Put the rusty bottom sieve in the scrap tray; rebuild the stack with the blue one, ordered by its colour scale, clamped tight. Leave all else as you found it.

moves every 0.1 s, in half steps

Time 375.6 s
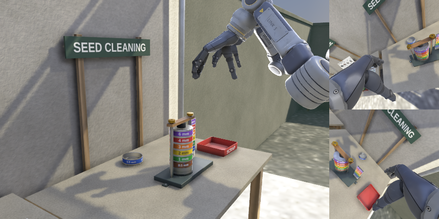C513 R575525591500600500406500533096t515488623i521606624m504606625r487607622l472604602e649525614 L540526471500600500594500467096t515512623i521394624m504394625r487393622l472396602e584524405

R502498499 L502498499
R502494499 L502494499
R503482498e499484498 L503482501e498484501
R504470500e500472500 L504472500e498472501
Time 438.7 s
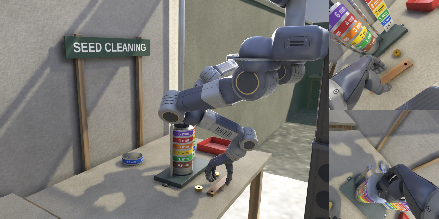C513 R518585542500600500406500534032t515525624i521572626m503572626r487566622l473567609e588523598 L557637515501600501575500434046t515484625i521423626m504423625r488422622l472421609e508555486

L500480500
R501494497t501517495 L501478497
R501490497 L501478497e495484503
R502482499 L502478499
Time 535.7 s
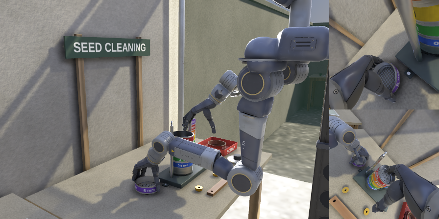C513 R538588530498600501406498534096t515488623i521603624m504606624r487605621l472599605e591552593 L484639511500600500564500424096t515514622i521395624m504398625r487401622l473405607e563603450

R595512522t500510503i500491502m500490502r500491502l500492504e570508532 L500488500
R585516558501498497500t500507501i500490500m500488500r500488501l500492503e621500550 L502476499
R579520577499496498500t500505500i500488500m500488500r500487500l500491502e666488549 L506456498t499490503i500504502m500505500r500501500
R577520581500494500500t500508500i500489500m500488500r500489500l500492501e695474534 L510440493
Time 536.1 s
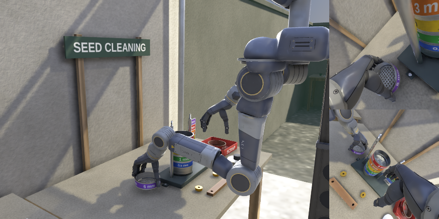C513 R556592543499600500405499532077t515498625i521589625m504591625r487590622l473587609e615552602 L484633511500600500564500424096t515513623i521394624m504397625r487401622l473405607e562603450

R576518579500494500500t500511500i500495500m500490500r500495500e705458506 L524428479t499488503i500507502m500506500r500502500
R572518577501494497500t500511500i500495500m500495500r500495500e705442481 L538424464
R572520577501494497500t500501500i500498500m500499500r500495500e698426453 L553432450t500486504i500508503m500507501r500502500
R573520579500494500500t500513500i500490500m500495500e680408426 L563442440t500485504r500503500
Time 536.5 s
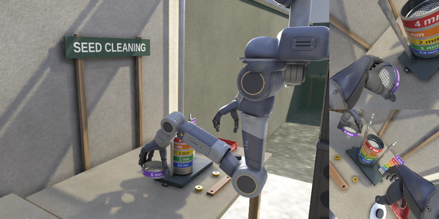C513 R572597560500600501404500527062t515507625i521584625m504584625r487584622l472585609e659540598 L493618503499600500565500424096t515513623i522394624m504398625r487401621l472405607e565603447

R572520581500494500500t500503500i500498500m500498500 L570448436t500484504i499508503
R571520583500494500500 L569448438t499482504
R567528578498494501500t500498499 L573446458t499480504i499511503m501508500r501502501
R561540572498494501500 L579444485t499479505m501507500r501501500
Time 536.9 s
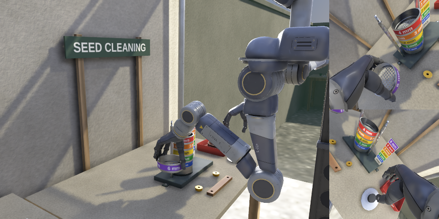C513 R588602577500600500403500522055t515511624i521582625m504582625r487583622l472585609e681516582 L509606493499600500565501424096t514513623i522395624m504400626r487402622l472405607e575602440

R545564556501494502500 L578450522t500477505i499511503
R527588532501494502500 L570456554t501475505i499511503r500502500
R512600511500494500500 L567460573t501473505r500501500
R503596501500494500500 L565460577t502472505i499512503m500506500
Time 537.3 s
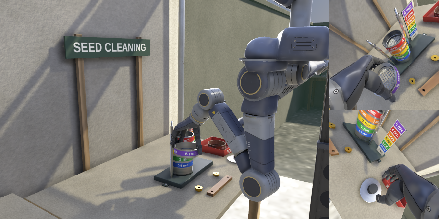C513 R593619584499600500402500519055t515511624i521582625m504582625r487583622l472585609e681521582 L523598502500600500565500424096t514513623i522395624m504400626r487402621l472404607e571603441

R499578496 L562460577
R499556496 L561462575t501471505i499514504m500508500
R501528497502500499500 L555462577
R501508497 L544464579t501469505i499515504
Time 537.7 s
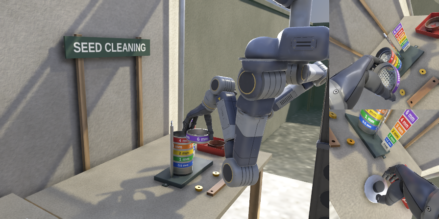C513 R593632584500600500401500517055t515511624i521582625m504582625r487583622l472585609e681535582 L535589520500600500565500424096t515512623i522395625m504399626r487402621l472404607e560602456

L505474582
L461488577t500468504i498516503m501510500r500503501
L434498567t500466504i498517504m501511500
L427504552
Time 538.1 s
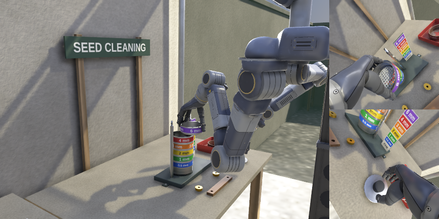C513 R593632584500600500401500517055t515511624i521582625m504582625r487583622l472585609e682535582 L529586538500600499565499424096t515510624i521395624m504398625r487401622l472404607e553597471

L438504537t500466504i499518504m500513501r501507501
L455502526
L475502512t500464503i499521504m501514500
L491500501
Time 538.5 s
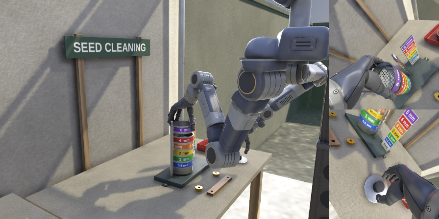C513 R593632584500600500401500517055t515511624i521582625m504582625r487583622l472585609e682535582 L520587544500600499564499424096t515510624i521396625m504398626r487402622l472404606e549594475

R501498497 L498498497t500461503i499520504m501515500
hold
Lt499459502i499520504m501516500r501507501
Lt499458502i499522504
hold
L499500496
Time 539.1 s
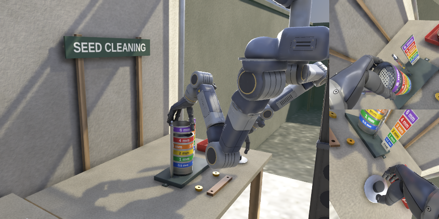C513 R593632584500600500401500517055t515511624i521582625m504582625r487583622l472585609e682535582 L520587544500600500564500424096t515509624i521396625m504398625r487402622l472404606e549594474

hold
hold
hold
R499514498 L502506496t498461502i499521504
R499528498t500505500i500496500m500496500r500496500l500494500 L502514496499500503500t498465503i499519504m500515500
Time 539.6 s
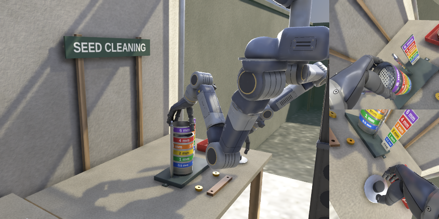C513 R593633584500600500401500517056t515511624i521582625m504582625r487583622l472585609e681536582 L520588543500600500564500424096t515509624i521396625m504398625r487402622l472403606e550595474

R499530496t500506500i500495500m500495500r500495500 L502522496t497468503i499518504
R502524496i500495500m500495500r500495500l500494500 L502524496t498476503i499513503m500510500r501505501
R501512497t500504500i500495500m500495500r500495500l500494500 Lt500492502i500505501m500504500r500502500l500499500
Rt500504500i500495500m500495500r500495500l500494500 L501502497t501500500i500499500m500499500r500499500
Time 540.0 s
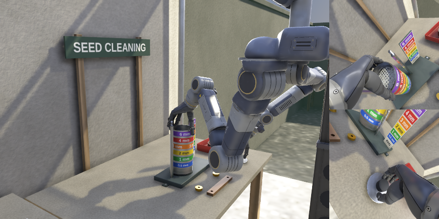C513 R593639583500600500401500517044t515517624i521576625m504576625r487577622l472577609e681541581 L520592543498600500564501424096t514511623i521396625m504398625r487402622l472403606e551596471

Ri500495500m500495500r500495500l500494500 Lt501501500i500498499m500498500r500498500l500498499
Rt500503500i500495500m500495500r500494500l500494500 L501498497t500501499i500498499m500496500r500496500l500497499
Rt500503500i500495500m500495500r500494500l500495500 L501494497t500502499i500499499m500496499r500495500l500497498
Rt500504500i500497500m500495500r500494500l500495500 L501486497t500506496i500491495m500491496r500488496l501492495
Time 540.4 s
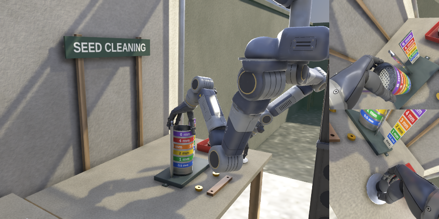C513 R592639584500600500401500517036t515520624i521571626m504571625r487571622l472570609e681541581 L520592543499600500564501424096t515514622i522394624m504395625r487399622l472400605e551596471

Rm500499500r500495500l500498500 L501468497t500507496i500489494
Rt501515497i499492498m500497499 L504454495t500504497i500492495r501492497
Rt502525493i499487496m500494497 L517454486t500500499i500497498
R501500497t502528492i499485496m500492497 L534464475t500498501i500508503m500504502r500503502l499504503
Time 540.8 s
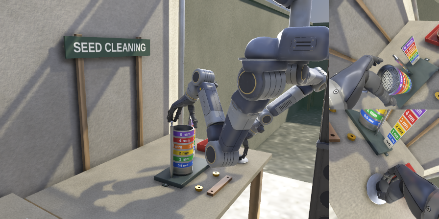C513 R592639584500600500401500517033t515522624i521570625m504570625r487565622l472567609e681541581 L522584542499600500564501424096t515520618i521389622m504387621r488387618l473396602e549593476

Rt502528492i500483496m500491497r500499500l500499500 L558478458t500490506i500517504m500512504r500513503l499510505
Rr500498500l500498500 L577490445i500514502r500513503
R501496497i499483495m501490497 L569498448t500489504i500511500m500510502r500510501l500504502e539518483
L555502460t500489502i500509499m500512500r500511501l500503501e566516491
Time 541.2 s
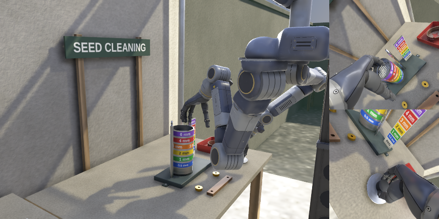C513 R593638583500600500401500517032t515523624i522570626m504570625r487563622l472566609e681541581 L535581533498600500565501424092t515510624i521407626m504399625r488400621l472405607e554596473

R500496500 L547506466499498498500i500511500m500512500r500513500l500510502e582512493
R500494500 L546510464t500490500i500512500m500512500r500512500l500511502e577512482
R501486497 L557522452500496500500t500489500i500505500m500512500r500512500l500509501e559518452
R499474496 L569538441500492500500t500489500i500505500m500512500r500510500l500507501e537524419
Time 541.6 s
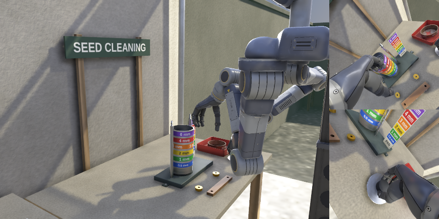C513 R592637584500600500401500517032t515523624i521570626m504570625r487563622l472566609e681540581 L546583525499600500566501425065t515497625i521419625m504414625r488415622l472416609e570599468

R501456497 L564558444500492500500t500489500i500503500m500505500r500505500e507524389
R499436496 L550578456499492498500t500494500i500501500r500504500l500503500
R497416495 L528596474499492498500t500494500i500505500m500502500
R490404490500502500500 L511606488499490498500t500498500i500501500
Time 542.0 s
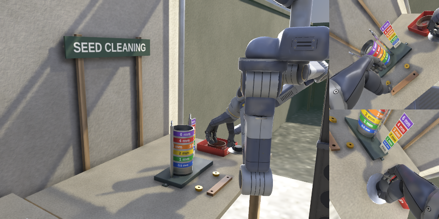C513 R592627583500600500401500517032t515523624i521570626m504570625r487563622l472566609e681528582 L557597516499600500570500429052t515488625i521422625m504420625r488421622l473421609e567603442

R473412468500506500500 L504608495502490499500t500496500i500502500m500501500
R455428444500506500500e504528495 L503606498502492499500t501485498i500507499m500504499
R443442430500506500500e485568513 L503600498502492499500t500496500i500502500m500502500
R438448426500506500500 L502592499502492499500t500502500i500498500m500501500
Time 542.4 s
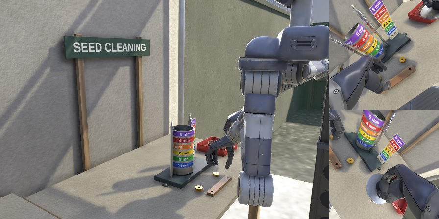C513 R584608573500600500402500521032t515523624i521570625m504570625r487563622l472566609e681530583 L557623515500600500575500434036t516477624i521428625m504424625r488422622l472421609e562600426

R435450426500508500500 L499574498
R435452426500508500500 L499552498m500499500
R435454426500506500500 L499528498500500500500t500501500
R436454427500506500500
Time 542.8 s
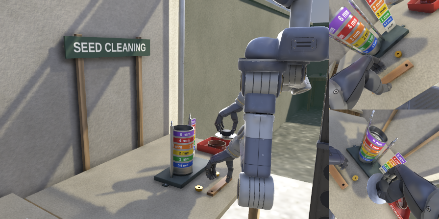C513 R571599559500600500403500526032t515523624i521570625m504570625r487563622l472566609e660550595 L557635515500600500577500436045t515483624i521423625m504423625r488422622l472421609e561599422

R438454426502506499500
R441454427502506499500
R441454427502506499500
R441456427500506500500
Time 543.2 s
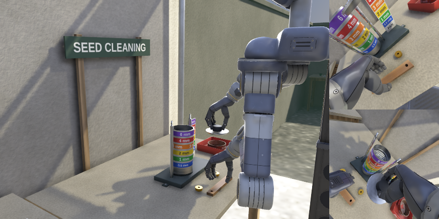C513 R556588542500600500405500531032t515523624i521570625m504570625r487563622l472566609e619559599 L557635516500600500577500436045t515483624i521423625m504423625r488422622l472421609e561600422

R434456429500504500500e334480463
R427456436500504500500e357438467
R417466467e410434481
R410482506501500502500e465460495
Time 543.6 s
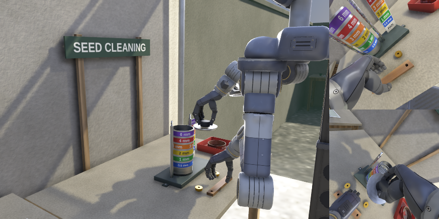C513 R539579531500600500406500534032t515523624i521570625m504570625r487563622l472566609e589550593 L557635515500600500577500436045t515483624i521423625m504423625r488422622l472421609e561599422

R413494535e499484506
R420502550e511494509
R438504547
R454504536
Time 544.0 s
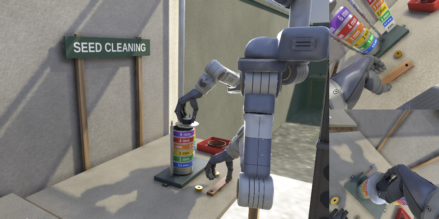C513 R523579538501600500406501534032t515523624i521570625m504570625r487563622l472566609e589548593 L557635515500600500577500436045t515483624i521423625m504423625r488422622l472421609e561599422

R476502521
R493500507
hold
hold
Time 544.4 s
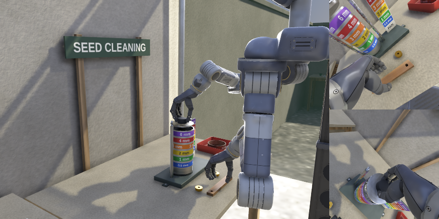C513 R518580542500600500406500534032t515523624i521570625m504570625r487563622l472566609e590548594 L557635515500600500577500436045t515483624i521423625m504423625r488422622l472421609e561599422

hold
L502500499
L503500501
hold
hold
